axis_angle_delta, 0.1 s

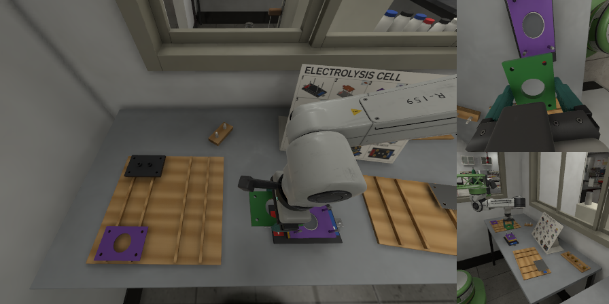R 600 81 121, 0 0 -100, -100 -3 0, 83. Base. Camera 511 197 528, 52 2 -85, 3 -100 0

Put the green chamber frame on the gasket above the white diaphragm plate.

position: -0.8 -5.2 -0.3; rotation: -0.87 0.44 -0.24 0.2; gripper: 7.4
